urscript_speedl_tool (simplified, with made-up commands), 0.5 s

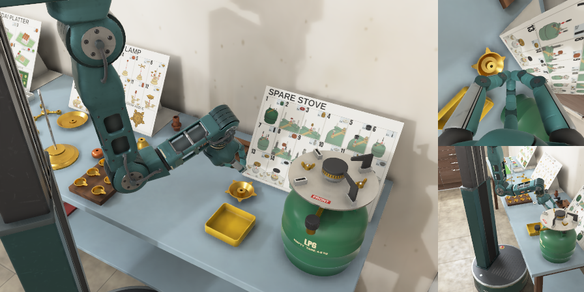R 66 811 970, 50 80 32, 86 -46 -20, 0, tips 0 -8 154, 7 4 154, -6 4 153. Base. Camera 928, 0 61 80, 100 0 0

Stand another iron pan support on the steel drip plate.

speedl(in_tool([0.136, -0.088, 0.034, 0.39, -0.09, 0.04]), a=5)
rq_move(208)
set_thumb([0.000, -0.038, 0.002])
set_index([0.039, 0.023, 0.005])
set_middle([-0.040, 0.023, 0.005])
set_base([0.000, 0.000, 0.000])
